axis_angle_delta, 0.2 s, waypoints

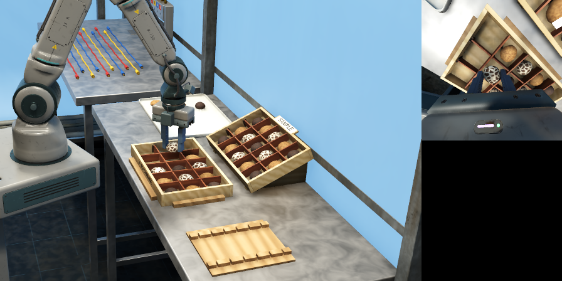R 376 -186 920, 1 0 -100, 42 -91 1, 39. Base. Camera -678 -1529 1706, 61 68 -41, 76 -65 4

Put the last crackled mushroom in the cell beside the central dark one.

position: -0.6 -0.6 -0.5; rotation: -0.63 0.77 -0.13 0.3; gripper: 3.7
base: 0.0 0.0 0.0
